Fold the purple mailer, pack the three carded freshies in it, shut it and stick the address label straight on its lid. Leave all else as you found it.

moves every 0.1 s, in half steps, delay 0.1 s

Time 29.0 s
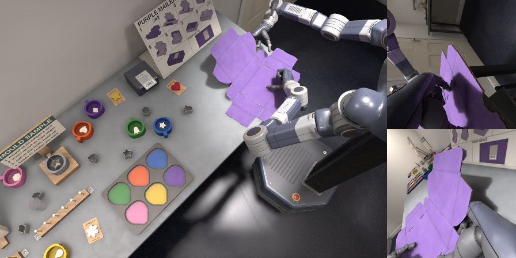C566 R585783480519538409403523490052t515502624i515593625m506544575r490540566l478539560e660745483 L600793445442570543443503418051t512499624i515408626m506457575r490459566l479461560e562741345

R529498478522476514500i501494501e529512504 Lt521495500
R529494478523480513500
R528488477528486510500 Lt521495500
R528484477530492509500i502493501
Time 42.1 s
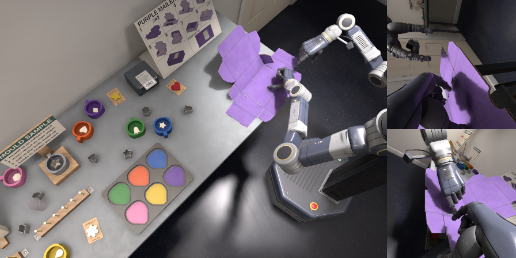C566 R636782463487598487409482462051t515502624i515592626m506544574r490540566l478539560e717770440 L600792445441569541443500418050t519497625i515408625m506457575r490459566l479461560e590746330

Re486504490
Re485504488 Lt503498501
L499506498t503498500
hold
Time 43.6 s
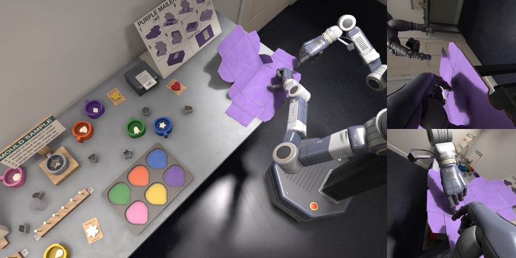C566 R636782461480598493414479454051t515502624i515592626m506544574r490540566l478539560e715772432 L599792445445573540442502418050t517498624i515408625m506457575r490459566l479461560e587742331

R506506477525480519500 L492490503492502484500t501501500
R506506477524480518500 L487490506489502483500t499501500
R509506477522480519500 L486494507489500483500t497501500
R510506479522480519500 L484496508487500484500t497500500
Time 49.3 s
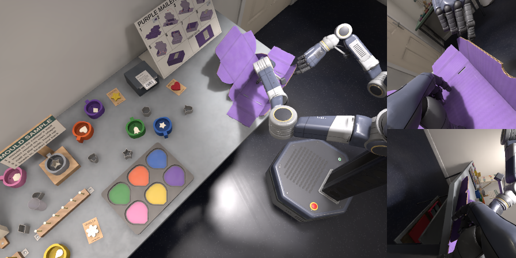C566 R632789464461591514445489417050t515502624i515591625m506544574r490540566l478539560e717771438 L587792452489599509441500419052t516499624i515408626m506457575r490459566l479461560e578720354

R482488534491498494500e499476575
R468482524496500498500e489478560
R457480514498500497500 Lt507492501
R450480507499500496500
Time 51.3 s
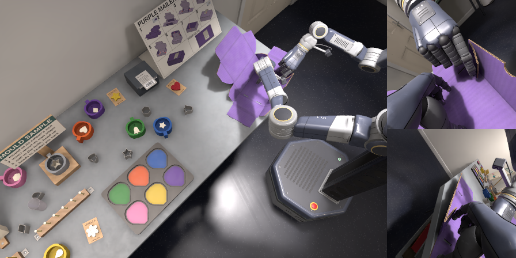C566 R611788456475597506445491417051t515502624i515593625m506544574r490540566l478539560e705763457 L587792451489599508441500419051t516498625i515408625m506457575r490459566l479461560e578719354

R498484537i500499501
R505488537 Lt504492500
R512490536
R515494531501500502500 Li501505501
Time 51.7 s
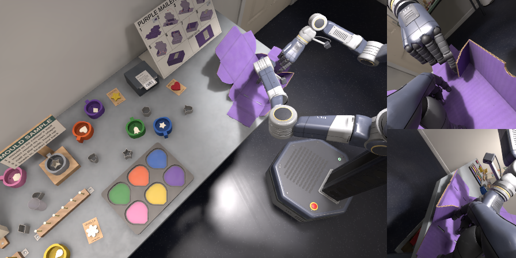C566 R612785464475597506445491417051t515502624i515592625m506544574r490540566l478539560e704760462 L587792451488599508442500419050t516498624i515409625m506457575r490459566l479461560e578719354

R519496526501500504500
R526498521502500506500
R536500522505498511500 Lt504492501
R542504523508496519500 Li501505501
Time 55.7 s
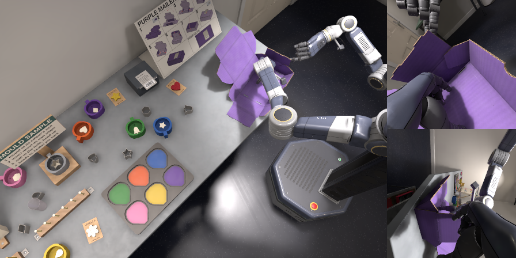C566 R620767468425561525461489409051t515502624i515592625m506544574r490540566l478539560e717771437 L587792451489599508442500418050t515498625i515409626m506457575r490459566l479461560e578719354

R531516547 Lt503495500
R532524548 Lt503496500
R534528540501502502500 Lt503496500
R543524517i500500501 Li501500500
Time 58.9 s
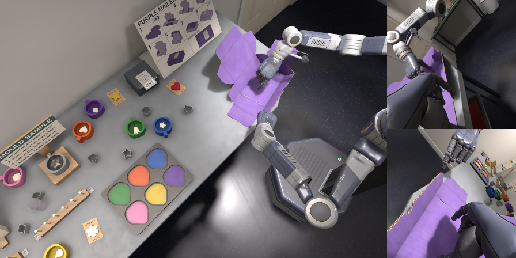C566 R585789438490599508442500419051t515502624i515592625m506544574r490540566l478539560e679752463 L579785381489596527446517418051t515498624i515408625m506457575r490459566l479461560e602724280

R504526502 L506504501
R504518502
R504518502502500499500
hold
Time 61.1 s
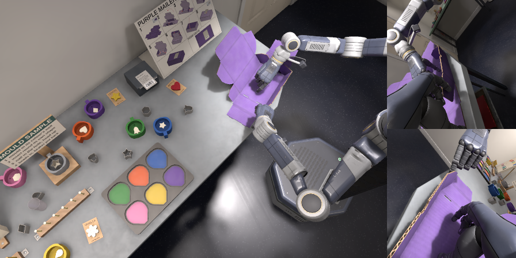C566 R585792438488599508442500419044t514507625i514588626m506544570r490540562l479539556e679752463 L574786393480594527446513417050t515498624i516410626m506457575r490459566l479461560e593724289

Rt501500500i501499500m500500497r500500497 L489484555492502496500
Rt501499500i501500500m500500497r500501498l500501499 L501490559493500497500
Ri501501500m500500499r500501500 L514496558493500497500i499498500
Rt501498500m500500501l500500501 L526502550493500497500e471486546
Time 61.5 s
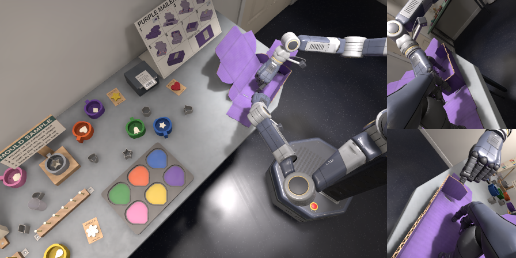C566 R585792438488599508442500419044t514507624i514588625m506544567r490541560l479541554e679752463 L574784405484596522445510417050t515498624i515409626m506457575r490459566l479461560e584721301

Ri501502500m500500503r500500502l500499502 L537510541i499498499e478490536
Rt501497500m500500503r500500502l500499502 L543516529e489500524
Rm500500503r500500502l500499502 L547522517e496504515
Rr500500502 L543522510e497502509
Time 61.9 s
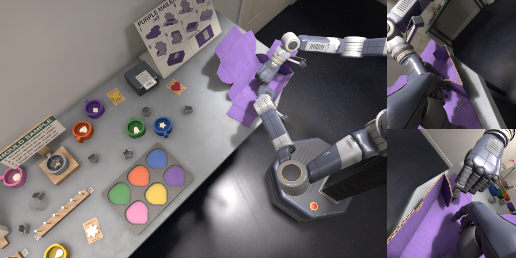C566 R585792438488599508442500419044t514507624i514588625m506544570r490541562l479540556e679752463 L582787411484597520446509416051t515498624i514408625m506457575r490459566l479461560e581720307

Rl500500502 L532518505i501498500
Rt501496500m500500501 L518510502
Ri501502500r500500501
L496496501i501500501
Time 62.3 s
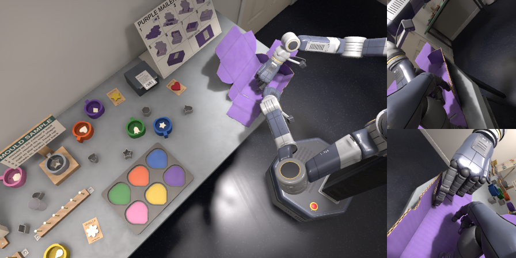C566 R585792438488599508442500419044t514507624i514588625m506544572r490541564l478540558e679752463 L587790412484597521446509416052t515498624i514407625m506457575r490459566l479461560e581720308

Rm500500501 L484490498
L473484496
L468480495i501502500
L466482492
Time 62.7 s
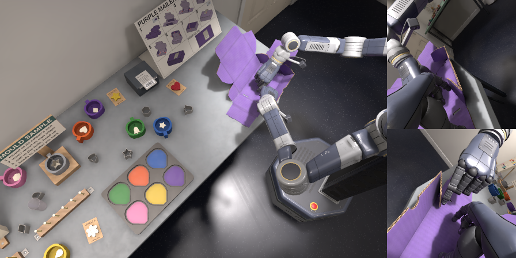C566 R585792438488599509442500419044t514507624i514588625m506544573r490541564l478540558e679752463 L582786411484597521446509416051t515498624i515407626m506457575r490459566l479461560e581720307

L467486486i500501500
L472490480
L475492476e508498480
L481494474503500501500e510500479
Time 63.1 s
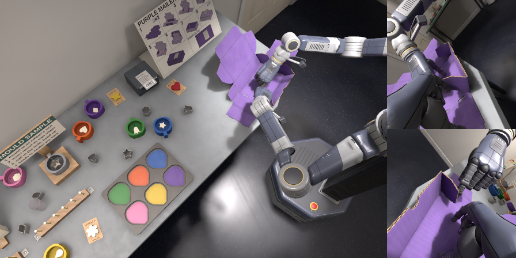C566 R585792438488599509442500419044t514507624i514588625m506544573r490541564l478540558e679752463 L575784407484597521446509417051t515498624i515408626m506457575r490459566l479461560e583720303

L487496473504500502500
L489500469503498501500
L483500463502494496500
L474500464501486487500
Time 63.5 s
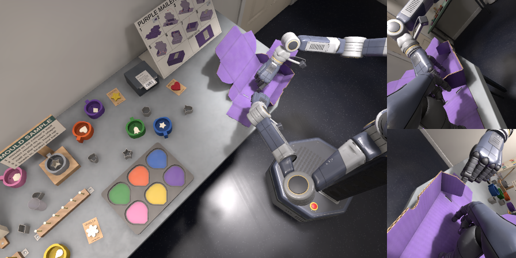C566 R585792438488599509442500419044t514507624i514588625m506544573r490541564l478540558e679752463 L571784400484596523448512416051t515498624i515408626m506457575r490459566l479461560e587722296

L465502466498480479500e512504485
L462504472497478473500
L462502479497476473500
L463502488497474473500
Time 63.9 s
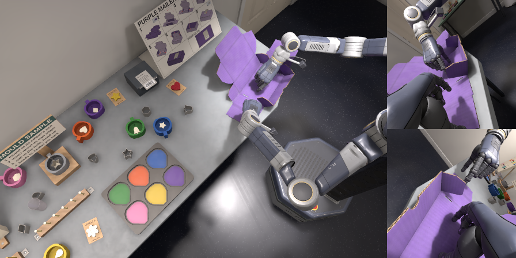C566 R585792438488599509442500419044t514507624i514588625m506544573r490541564l478540558e679752463 L564784393499598520465519408051t515498624i515408626m506457575r490459566l479461560e589723294

L462504497498474475500
L461504509499474477500
L462504518499474477500e483500528
L462504523499474477500
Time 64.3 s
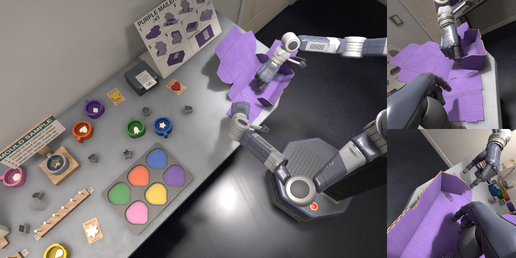C566 R585792438488599509442500419044t514507624i514588625m506544573r490541564l478540558e679752463 L556785394514597521488522403051t515498624i515408626m506457575r490459566l479461560e587724299

L462504523499472477500
L462504525496474476500
L460508527495476474500
L458514530489484473500
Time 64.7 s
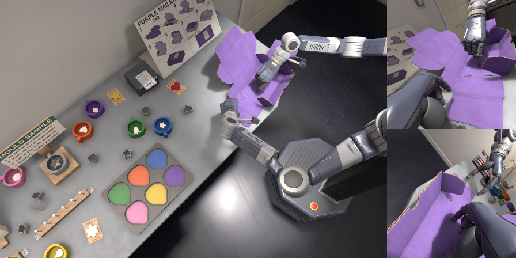C566 R585792438488599509442500419044t514507624i514588625m506544573r490541564l478540558e679752463 L547786400528593523511520403051t515498624i515408626m506457575r490459566l479461560e583725307

L458522535482494473500
L472520545482500476500
L488518551483502482500
L507508543493502490500e493492569
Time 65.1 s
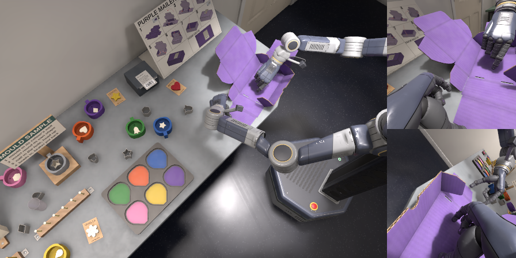C566 R585792438488599508442500419044t514506624i514588625m506544573r490541564l478540558e679752463 L542791408545589511515505401051t515498624i515408626m506457575r490459566l479461560e577724331

L524498529506500498500
L532490505515498504500
L536484486519498507500
L541476482514500510500
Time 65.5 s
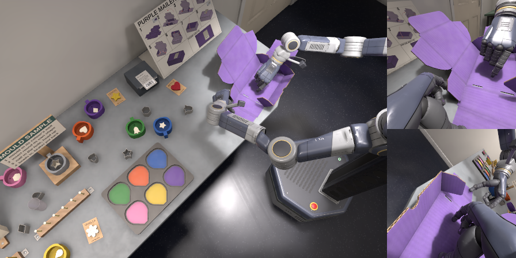C566 R585792438488599509442500419044t514507624i514588625m506544573r490541564l478540558e679752463 L548789411544588519516514402051t515498624i515408626m506457575r490459566l479461560e579726323

L548474492505500511500
L551474505498498511500
L553478515493498512500e496466469
L553486525491498511500i501500499e489460491
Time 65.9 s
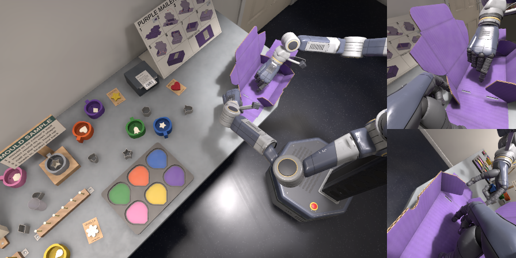C566 R585792438488599509442500419044t514506624i514588625m506544573r490541564l478540558e679752463 L558784411535592520516515402051t515498624i514409626m506457575r490459566l479461560e580722312

L549492534491500511500e487466509
L542502544494500509500e484476527
L529510551496500505500e486490540
L514520550e491506547
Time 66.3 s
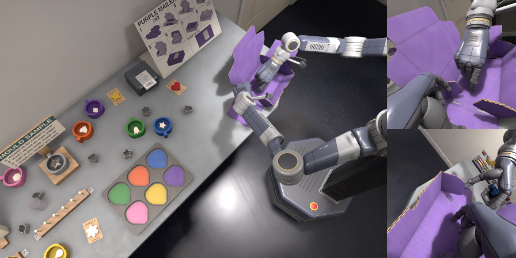C566 R585792438488599509442500419044t514506624i514588625m506544573r490541564l478540558e679752463 L566784420529594515516511402050t515498624i515410625m506457575r490459566l479461560e577716316

L502526547i500498500
L497526538
L494522528i500497500
L497512517498500501500
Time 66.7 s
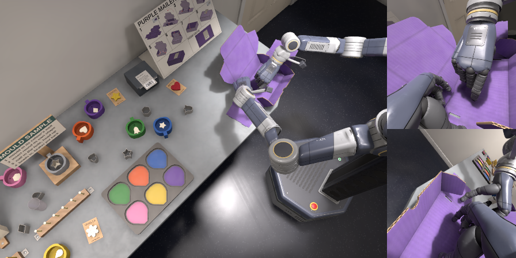C566 R585792438488599509442500419044t514507624i514588625m506544573r490541564l478540558e679752463 L566789428529594515515511402050t515498624i516410625m506457575r490459566l479461560e576720325

L499506506i499497500
hold
Li499497500
hold
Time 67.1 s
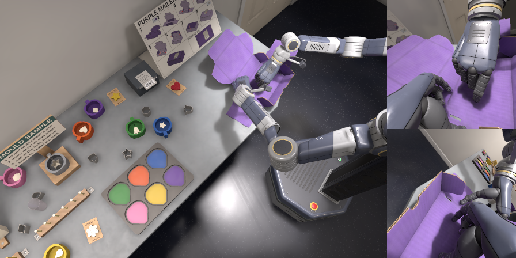C566 R585792438488599509442500419044t514507624i514588625m506544573r490541564l478540558e679752463 L566790429529595514515510402051t515498624i515409625m506457575r490459566l479461560e576720326

hold
hold
L504494492
L506486484
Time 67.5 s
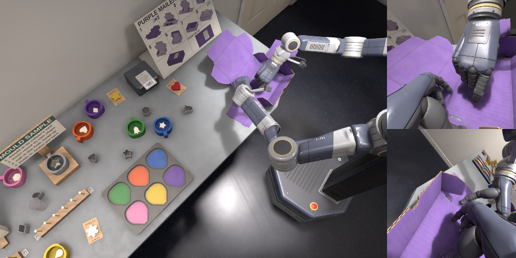C566 R585792438488599508442500419044t514507624i514588625m506544573r490541564l478540558e679752463 L566789428529595514515510402052t515498624i515407625m506457575r490459566l479461560e576720325

L505480475500500500500
L503478469
L501478466e502484467
L497484466502500499500i500501500e503488469
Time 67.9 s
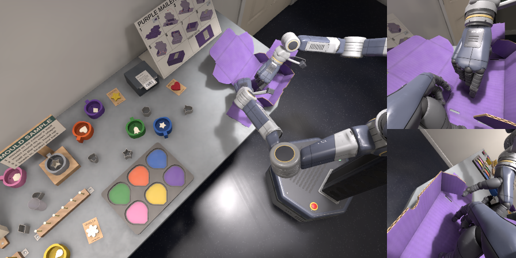C566 R585792438488599509442500419044t514507624i514588625m506544573r490541564l478540558e679752463 L566785422529595514515510402052t515498624i515406625m506457575r490459566l479461560e577717318

L491488468i500502500
L487490470501500497500
L483494475502500496500
L480500477504500495500
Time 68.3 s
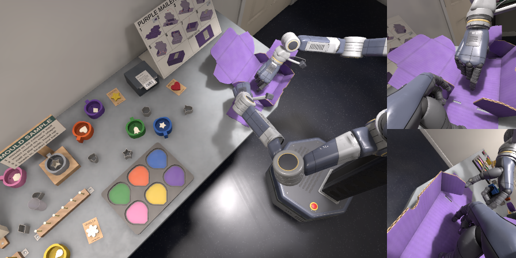C566 R585792438488599509442500419044t514507624i514588625m506544573r490541564l478540558e679752463 L564783415530594516516512402051t515498624i515408625m506457575r490459566l479461560e578717312

L477500479506498491500
L476502478506494487500
L481500482502486482500
L488500486500478478500e505502489
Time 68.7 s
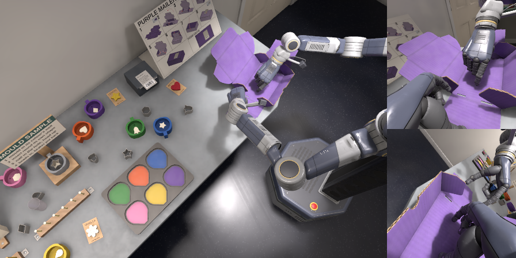C566 R585792438488599509442500419044t514507624i514588625m506544573r490541564l478540558e679752463 L559783410538590521522513403051t515498624i515408625m506457575r490459566l479461560e581722310

L492500488499474477500
L493500490499474477500
L496500491499474477500
L495498489499474477500
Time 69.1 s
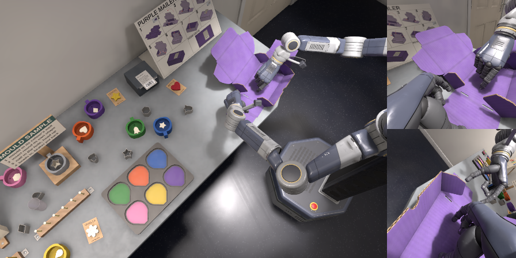C566 R585792438488599509442500419044t514507624i514588625m506544573r490541564l478540558e679752463 L557782408549582530543507410051t515498624i515408625m506457575r490459566l479461560e582722306

L495498489501474476500
L495500489501474476500e506498487
L496500491499476477500
L496498491498476479500
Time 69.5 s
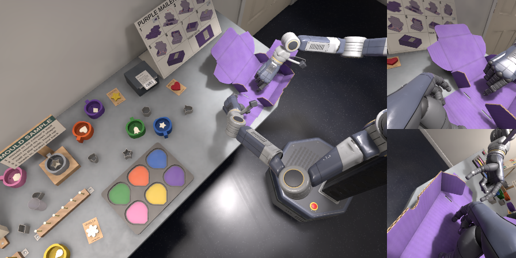C566 R585792438488599509442500419044t514507624i514588625m506544573r490541564l478540558e679752463 L557782406557572540560497420051t515498624i515408625m506457575r490459566l479461560e584722303

L497498492499480484500
L498500494499486488500
L499500498500494493500
hold
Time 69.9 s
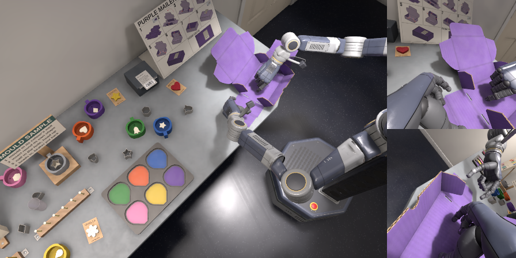C566 R585792438488599509442500419044t514506624i514588625m506544573r490541564l478540558e679752462 L556782404559567546568491427051t515498624i515408625m506457575r490459566l479461560e585722300

L501500502500500500500
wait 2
Lt500505500i501494499m500499505r500500501
Lt499517497i502481494m499490522r499499515l500501505
Lt498528490i504473489m498455539r497477540l499494528
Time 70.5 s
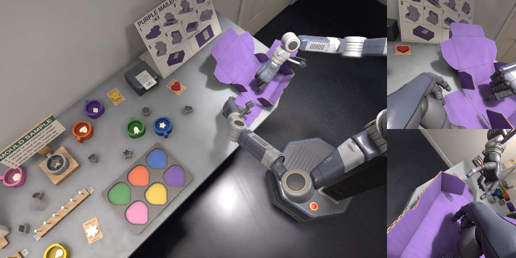C566 R585792438488599509442500419044t514506624i514588625m506544573r490541564l478540558e679752462 L556782404559566546568491427061t515504624i516401624m506455582r490460570l479462561e585722300

Lt500531484i505469484m498423530r496436545l494461545
Lt499522485i504479487m499424509r497413521l491420523
Lt500511490m500453493r500432498l490424499
Lt501504495l495454482
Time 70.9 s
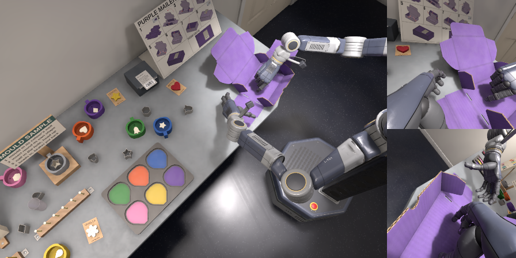C566 R585792438488599509442500419044t514506624i514588625m506544573r490541564l478540558e679752463 L556782404559566546568491427096t514535608i521371608m504374610r486379610l470392599e585722300

Lr501490494l500486489
L499500503t501497503i500505504m500503503r500503503l502499499
L492502510504502495500t500495505m500504504r500504504
L482504519507504488500i500505504m500504504
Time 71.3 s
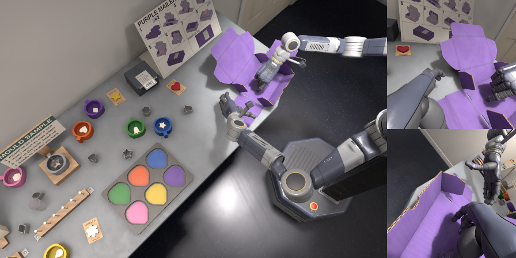C566 R585792438488599509442500419044t514507624i514588625m506544573r490541564l478540558e679752462 L555782405560565547567491427096t515534609i521374610m504373611r487374608l471381590e585723302

L465508530509504482500t500496504i500503503m500504504r500503503
L454512543513506477500t500493504i500504502m500502501
L470512549513506477500t500498501i500501501m500502501r500501501e492544599
L494510552511506483500t500492504i500505503m500503501e502538583
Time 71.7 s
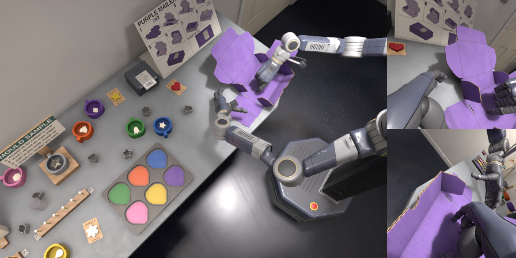C566 R585792438488599508442500419044t514506624i514588625m506544573r490541564l478540558e679752463 L548783414571550549562487423096t515528613i521378613m504376613r487376611l471382591e582731320

L515508548506504494500t500504498i501499500m500500501
L529506543503502501500t500498501i500502501m500501500
L534504540501502502500t500504498i500497499m500499500
L534502537501502502500i500498499
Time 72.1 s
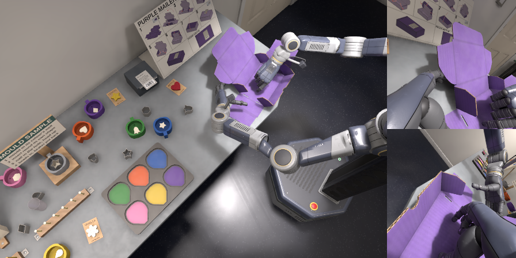C566 R585792438488599509442500419044t514506624i514588625m506544573r490541564l478540558e679752463 L553785424574546548559488420096t515528614i521379614m504378614r487376610l471382591e583736327

L537502519497502507500
L537506495493500514500
R506514501 L531506485491500516500e502490456
R507508503 L523504487492500513500e498486468
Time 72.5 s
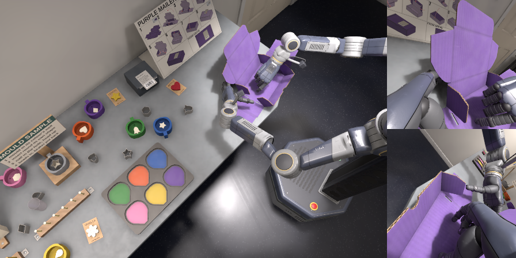C566 R585792438488599509442500419045t514506624i514588625m506544573r490541564l478540558e679752463 L560786424570554546560490421096t515530613i521377613m504377614r487376610l471382591e584736320

R510484501 L513504491494500509500i501500500e498486479
R512456497 L508502494494498506500e498490489
R516424492501500502500t501498500i501502500m500500502r500500502l500500501 L507500496494498506500
R526410485503502505500 L507500496497500507500
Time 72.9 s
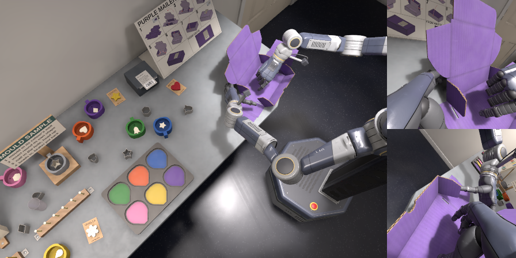C566 R587783437488599509442500419049t515503624i515590625m506544573r491541565l478540558e679751464 L561787423567560544561489422096t515530613i522377613m504377614r487376610l471382591e583733316

R549430470511506512500m500500501 L505500497496500505500
R573466454518508519500l501499501 L503500498496498505500
R583488445521510524500 L503500498496500505500i499500500
R585496444522512526500e586562445 L503500498498500504500
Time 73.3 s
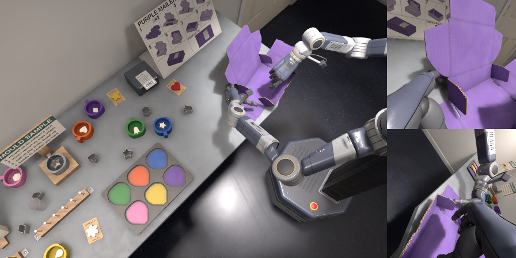C566 R600773429476595521437501422050t515502624i515592625m506544574r491541566l479539560e692758461 L562788422564564543562490422096t515530613i521377613m504377614r487376610l471382591e583732315

R572506450518510524500e583556430 L503500498498500504500
R557518462515508519500
R545526470514506514500 L503500501
R529530478512504511500e566524422
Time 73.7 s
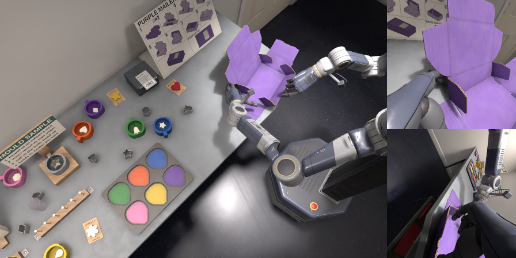C566 R613777420462586535431500427050t515502624i515592625m506544574r491541566l479539560e711770441 L562788422563565542562490422096t515530613i521377613m504377614r487376610l471382591e583731315

R514536488508500509500e548498492 L503500501498498501500
R509544496507500507500
R511544498506500506500
R509536496 L502500499499500503500
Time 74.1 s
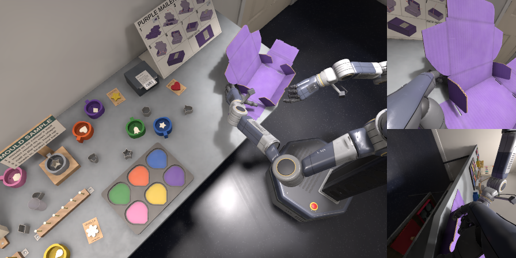C566 R614784419458582540431500428050t515502624i515592625m506544574r491541566l479539560e720768444 L562788422563566542563489423096t515530613i521377613m504377614r487376610l471382591e583731315

R507522496501498502500
R503508498
hold
R502500499500500500500
